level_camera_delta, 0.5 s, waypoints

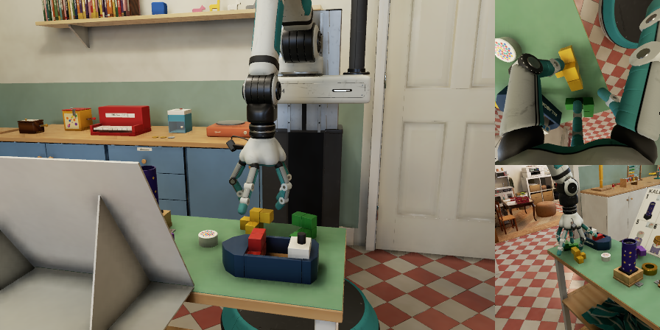R 30 302 887, 0 100 0, 100 0 -10, 76, tips 0 -46 147, 113 -37 129, 27 37 147, -27 37 147, -112 -37 129. Camera 379, -1 24 97, 100 2 0

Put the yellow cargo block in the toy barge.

R499519498500501500489t500505500i499501501m497495500r503495500l501501501
